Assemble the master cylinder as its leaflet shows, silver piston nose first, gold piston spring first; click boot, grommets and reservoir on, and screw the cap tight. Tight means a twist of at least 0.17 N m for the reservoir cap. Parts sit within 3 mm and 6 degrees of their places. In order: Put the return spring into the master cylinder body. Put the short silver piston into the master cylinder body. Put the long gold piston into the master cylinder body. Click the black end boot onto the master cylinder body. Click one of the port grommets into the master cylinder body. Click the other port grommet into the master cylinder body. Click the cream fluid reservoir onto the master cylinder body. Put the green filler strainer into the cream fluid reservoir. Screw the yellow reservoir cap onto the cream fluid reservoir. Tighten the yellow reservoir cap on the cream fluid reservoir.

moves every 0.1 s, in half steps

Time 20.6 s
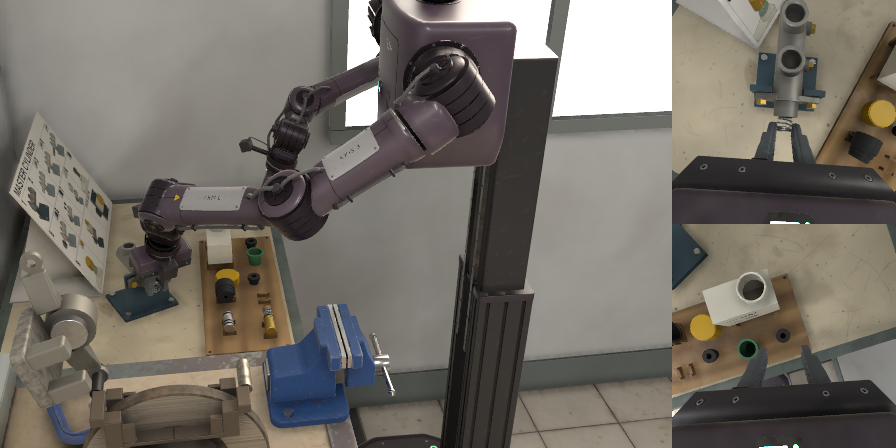C530 R458751686467594501506501600045e543668731 L410754614479593531582500557020e484669551

L499498502
hold
hold
hold
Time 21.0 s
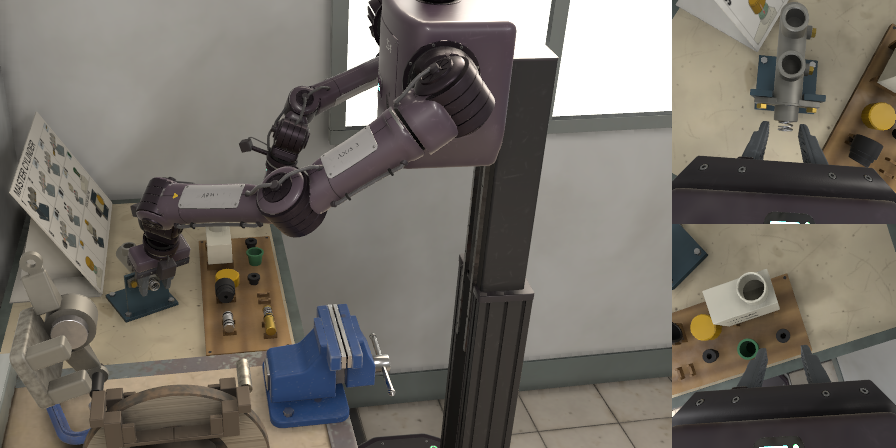C530 R458751686467594501506501600045e543668731 L410754615479593531582500557040e484669552

hold
hold
L519486483500508500500
L540474464500516500500
L564480451500522500500
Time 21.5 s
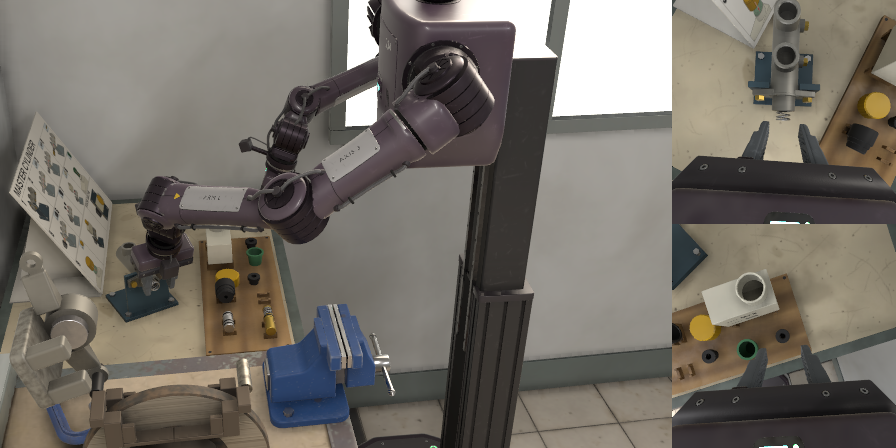C530 R458751686467594501506501600045e543668731 L413752611480593531585500552040e486669545

L587492449500526500500
L600504453498528499500
L604512459498528499500
L601516462499528497500e541502438
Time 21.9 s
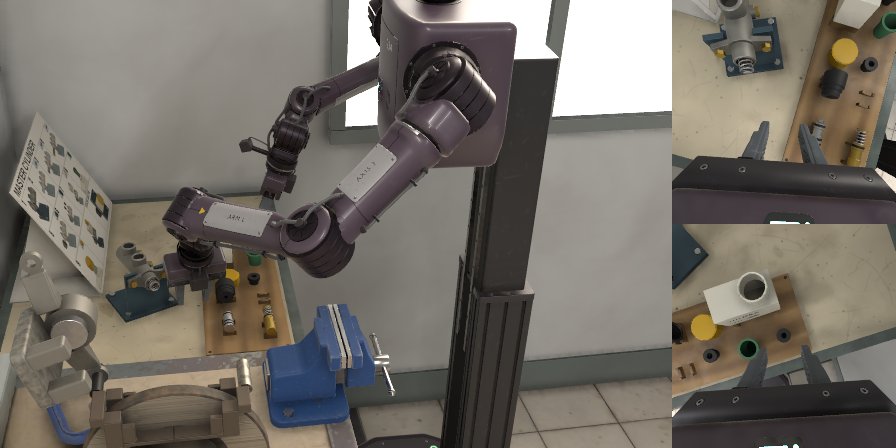C530 R458751686467594501506501600045e543668731 L434752601487593534594501534040e496673527

L592520465499526497500e537498447
L566524478500522500500
L539528492500516500500
L516518499501508498500
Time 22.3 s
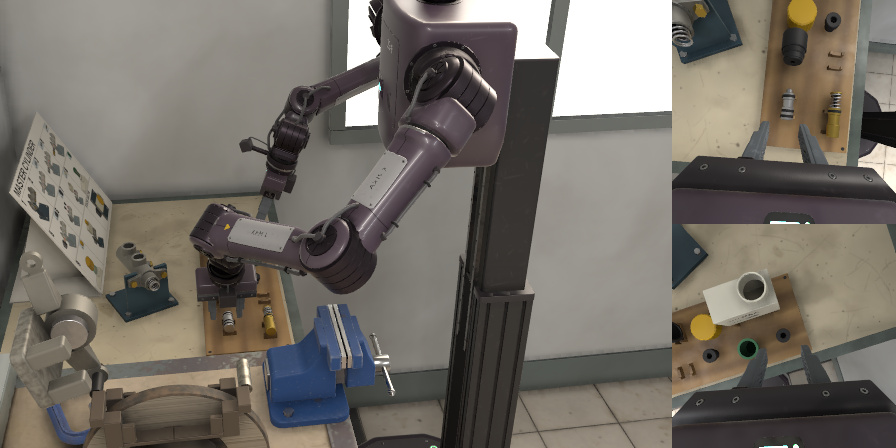C530 R458751686467594501506501600045e543668731 L449757596493594535598501518040e502673519

hold
hold
hold
L503514504
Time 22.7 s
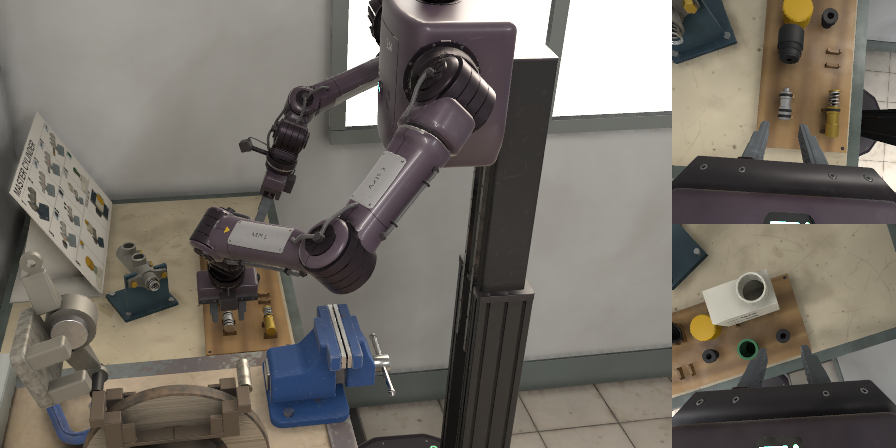C530 R458751686467594501506501600045e543668731 L449758597494593535599500517040e502673519

L503528508
L501532512
L499532511
L500530509499500502500
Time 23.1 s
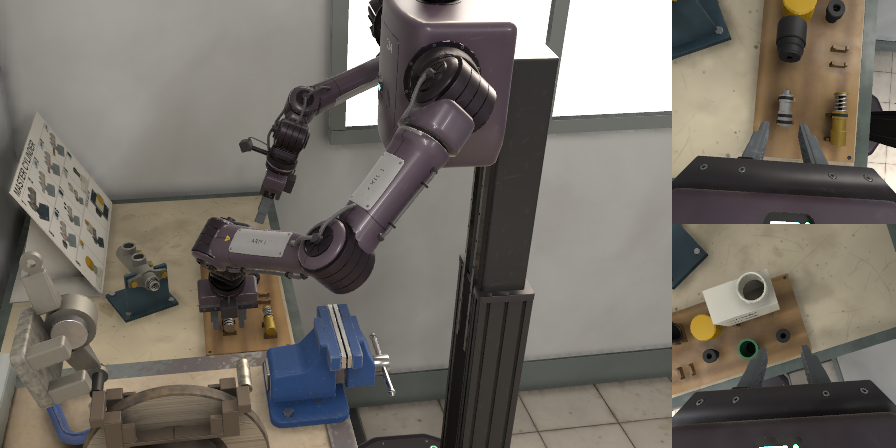C530 R458751686467594501506501600045e543668731 L449765599494593535599500517040e502676523

L501522507
L501512503
hold
hold
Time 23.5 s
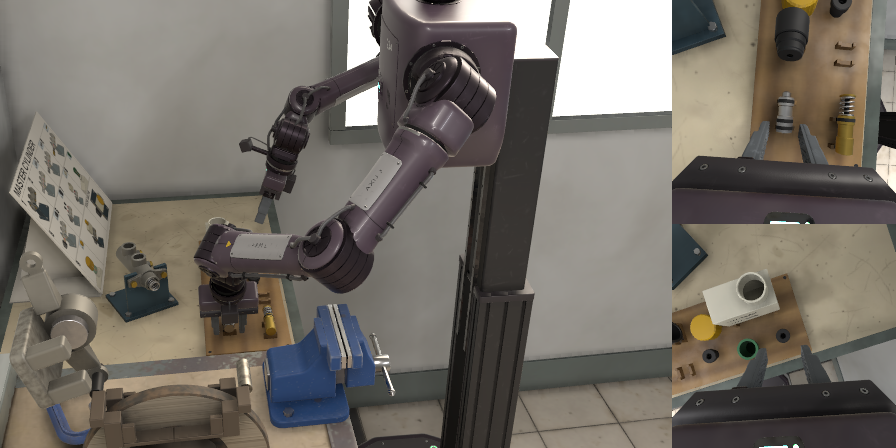C530 R458751686467594501506501600045e543668731 L449769600494594535599500517040e501677525

L503498499500500500460
hold
hold
L501498498
hold
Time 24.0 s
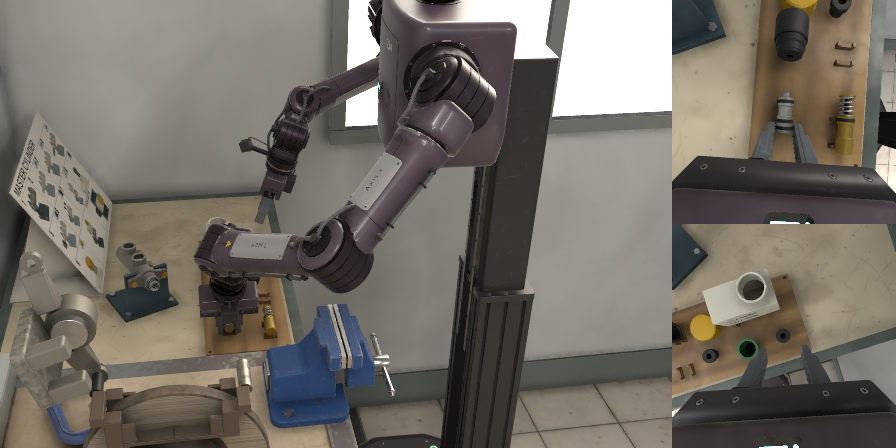C530 R458751686467594501506501600045e543668731 L448769600494594535599500517021e501677525

hold
hold
hold
L501476498500494500500
L496454498500488500500
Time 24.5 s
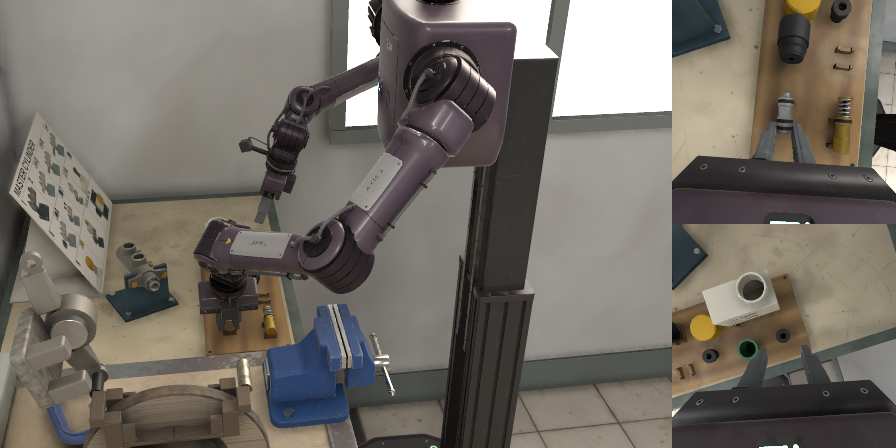C530 R458751686467594501506501600045e543668731 L448765600493594534598500520020e502677524

L477448498500480500500
L452454494500472500500
L428466492500468500500
L415476492500466500500
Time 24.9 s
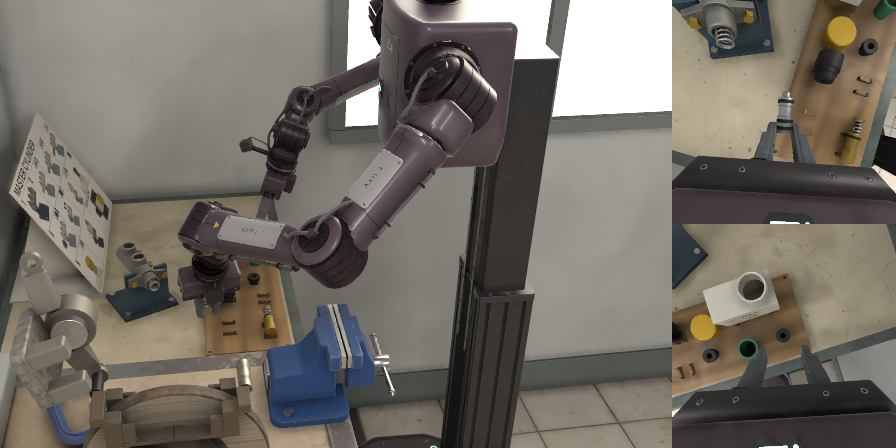C530 R458751686467594501506501600045e543668731 L436757599486594532591500541020e499675525

L415480497502466501500
L424484501501468503500
L444490511499480502500
L464496518
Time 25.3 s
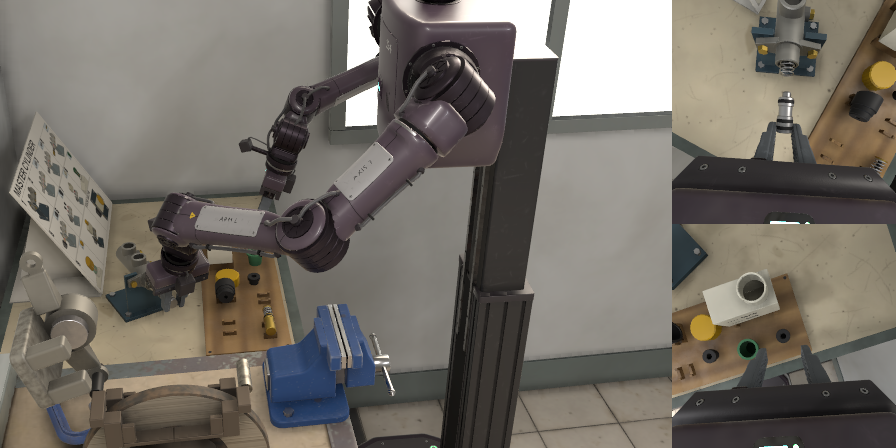C530 R458751686467594501506501600045e543668731 L420754601480594529582500557020e493673533

L484498515
hold
hold
hold
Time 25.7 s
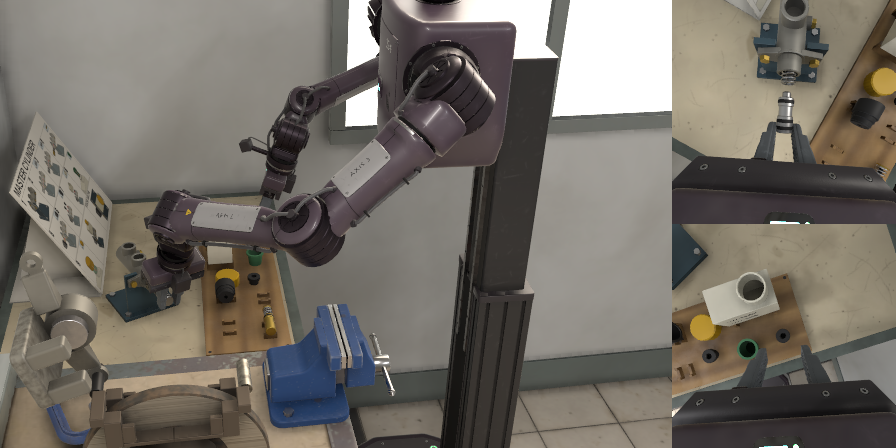C530 R458751686467594501506501600045e543668731 L419754602480594529582501557020e491673536

hold
L497500507
L490500515500502500500
L488498521
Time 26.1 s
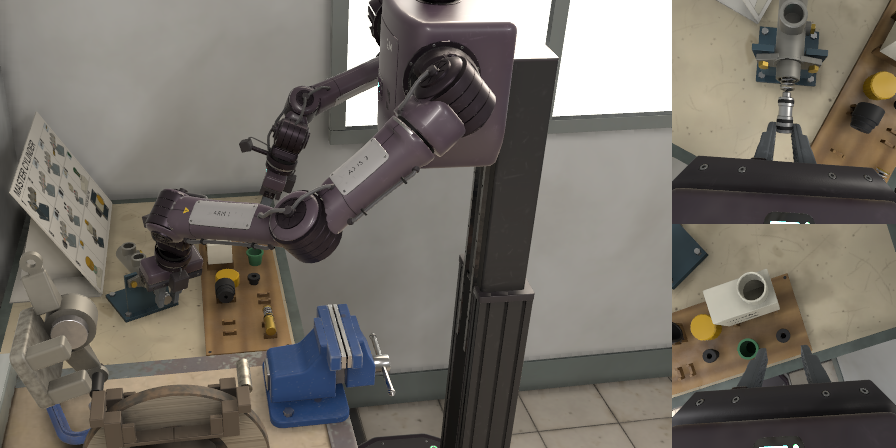C530 R458751686467594501506501600045e543668731 L417755604480594529583500556020e490672539

L487498518
L489498519
L489498519
L488498521
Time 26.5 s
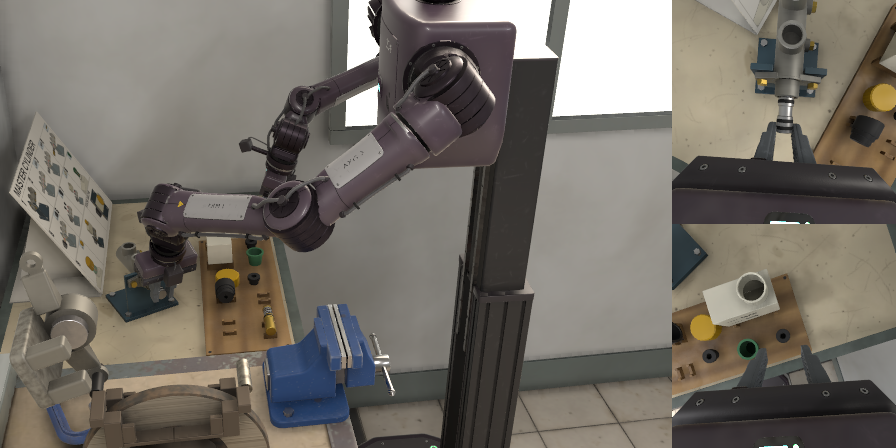C530 R458751686467594501506501600045e543668731 L414755609480594529583500556020e487671545

L485496522
L484498523
L487498523502500501519
L494498513
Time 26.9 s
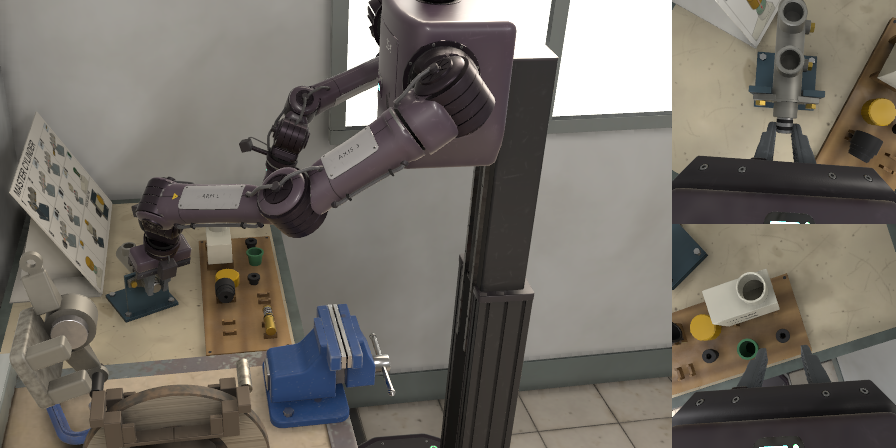C530 R458751686467594501506501600045e543668731 L410755614480593529583500556020e484669552

L499498502
hold
hold
hold
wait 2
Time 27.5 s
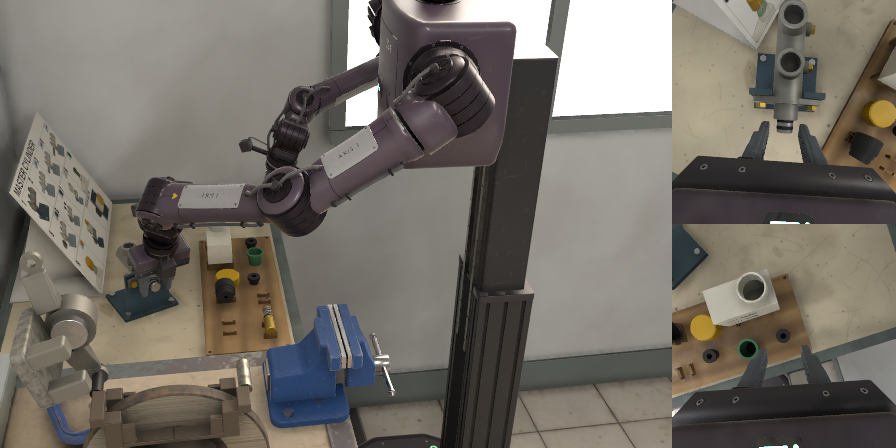C530 R458751686467594501506501600045e543668731 L410755614480593529583500556039e484669553

hold
L518486482500504500500
L536474466498510499500
L561478456498514499500e520506425
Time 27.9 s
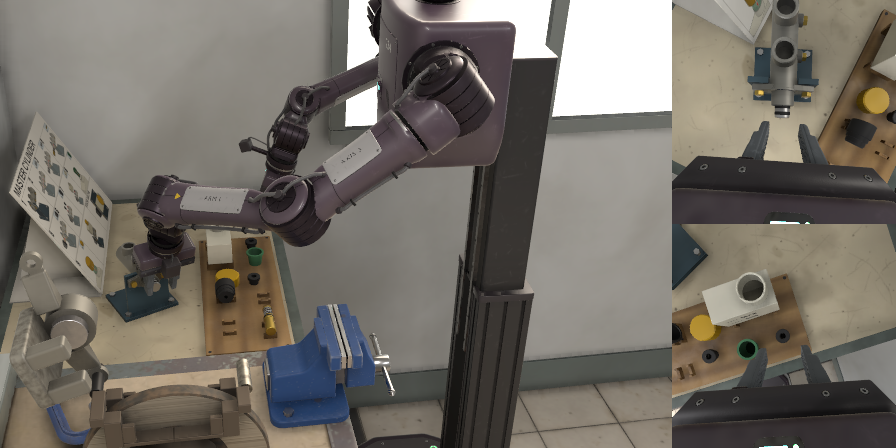C530 R458751686467594501506501600045e543668731 L415751610481594530585501552039e486670546

L584486458500518500500
L598498463500518500500
L601506471501518498500
L603510474499518497500
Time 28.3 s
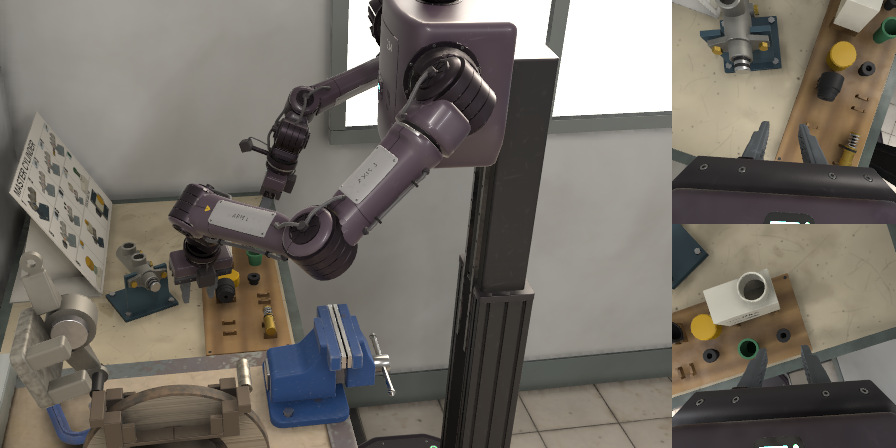C530 R458751686467594501506501600045e543668731 L436751603486594532592501540039e495673528

L602510473498518499500
L602510472500518500500
L602512472501518498500
L597510473499518497500
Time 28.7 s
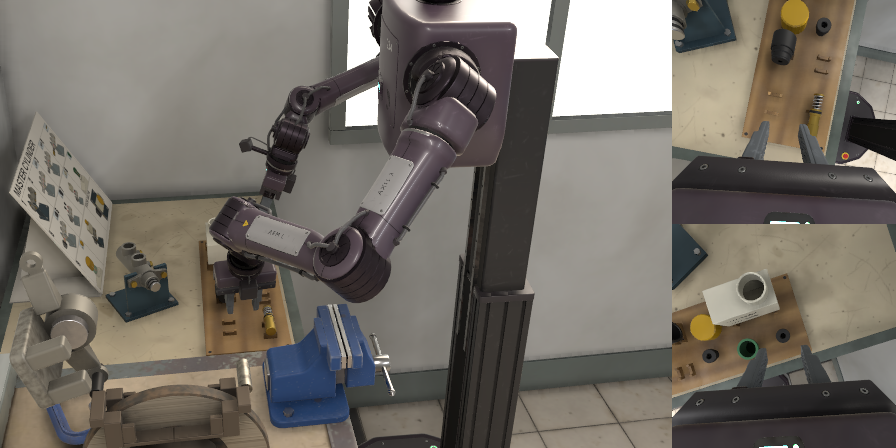C530 R458751686467594501506501600045e543668731 L459754597491594533596500527039e507675516

L589510476498516499500
L562520486500514500500e525494476
L535526497500512500500
L513516502
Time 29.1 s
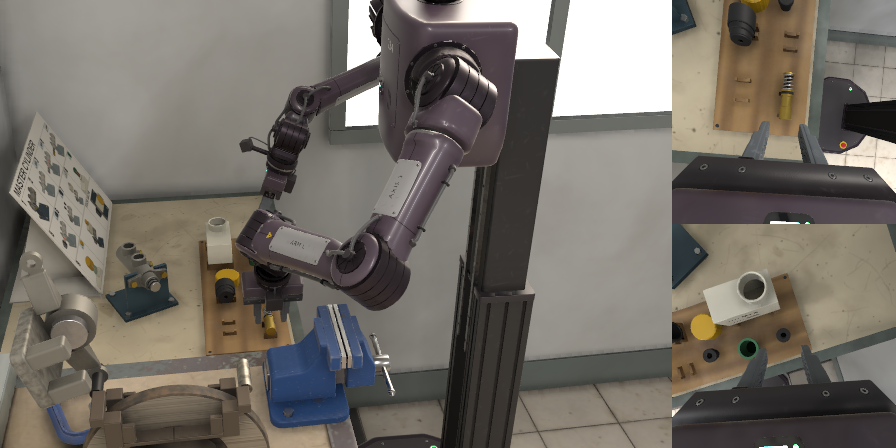C530 R458751686467594501506501600045e543668731 L470758595494594533598501517039e513674510

L506506501
hold
hold
L501512503
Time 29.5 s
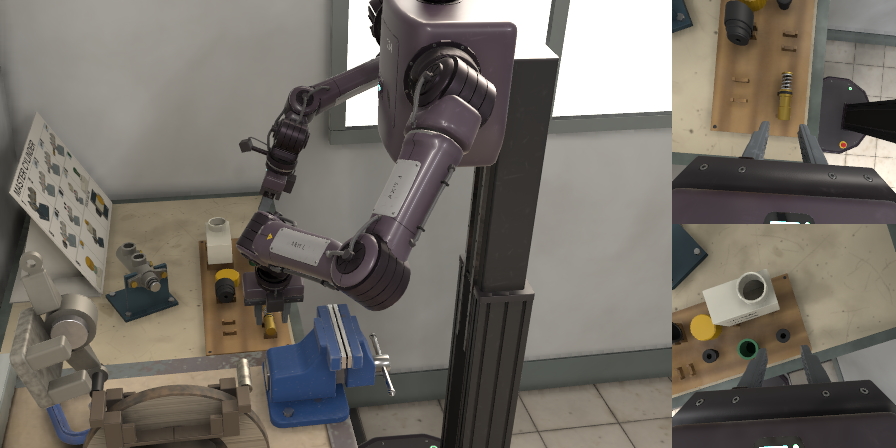C530 R458751686467594501506501600045e543668731 L470759595494594533598501517039e514674510

L500528509
L501534512
L499532511
L498528508500500500500
